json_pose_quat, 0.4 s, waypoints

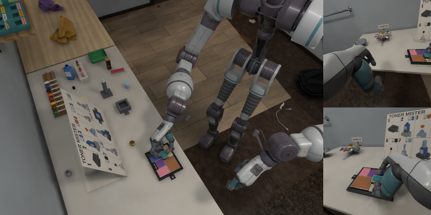R 690 -82 22, 38 48 -79, 89 -43 16, 10, tips 24 36 133, 27 78 135, 9 55 83. L 628 239 126, 4 -33 -94, -100 -4 -2, 26, tips 24 -26 133, 25 -90 135, 9 -54 93. Base. Camera 1131 241 1166, -47 -36 -81, -62 78 1
{"right": {"position": [0.690, -0.082, 0.022], "rotation": [0.103, -0.789, -0.522, -0.307], "gripper": 0.010, "thumb": [0.024, 0.036, 0.133], "index": [0.027, 0.078, 0.135], "middle": [0.009, 0.055, 0.083]}, "left": {"position": [0.628, 0.239, 0.126], "rotation": [0.108, 0.711, -0.683, 0.129], "gripper": 0.026, "thumb": [0.024, -0.026, 0.133], "index": [0.025, -0.090, 0.135], "middle": [0.009, -0.054, 0.093]}, "base": [0.000, 0.000, 0.000]}

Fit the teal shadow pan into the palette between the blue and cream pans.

{"right": {"position": [0.688, -0.081, 0.018], "rotation": [0.099, -0.789, -0.524, -0.306], "gripper": 0.007, "thumb": [0.025, 0.038, 0.132], "index": [0.027, 0.076, 0.134]}}
